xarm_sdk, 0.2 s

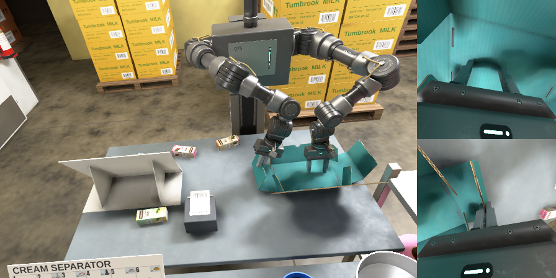R 494 -8 866, 1 -33 -94, 6 -94 34, 2. L 481 244 796, 17 1 -98, 3 -100 0, 58. Base. Camera 1298 -145 1685, -77 -7 -63, -1 100 -9
right.set_servo_cartesian([493.9, -7.6, 866.0, 160.4, 0.6, 3.2])
right.set_gripper_position(19)
left.set_servo_cartesian([480.9, 243.6, 796.2, -179.8, -10.0, 1.8])
left.set_gripper_position(448)
base.move(0.0, 0.0, 0.0)

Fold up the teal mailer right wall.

right.set_servo_cartesian([495.5, 7.3, 892.7, 161.6, 0.3, 3.5])
right.set_gripper_position(0)
left.set_servo_cartesian([482.1, 244.8, 785.3, -179.5, -10.0, 1.7])
left.set_gripper_position(459)
base.move(-0.1, 0.0, 0.0)
